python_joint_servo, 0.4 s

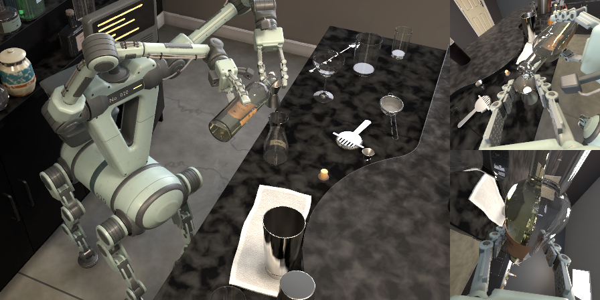R joints 146 -6 -112 91 -108 96 -162, 592 59 215, 90 -40 -17, 17 -5 98, 67. L joints -15 113 49 108 -57 54 0, 552 230 203, 67 -51 -54, -61 -80 -1, 42. Torso joints 268. Camera 1415 -815 1119, -54 53 -66, 70 71 0
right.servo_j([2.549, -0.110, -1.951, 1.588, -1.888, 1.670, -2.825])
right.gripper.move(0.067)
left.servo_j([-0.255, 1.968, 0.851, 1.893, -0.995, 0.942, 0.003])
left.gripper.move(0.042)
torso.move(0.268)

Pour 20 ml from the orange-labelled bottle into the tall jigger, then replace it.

right.servo_j([2.554, -0.111, -1.952, 1.587, -1.893, 1.672, -2.832])
right.gripper.move(0.057)
left.servo_j([-0.253, 1.967, 0.851, 1.896, -0.996, 0.943, 0.005])
left.gripper.move(0.033)
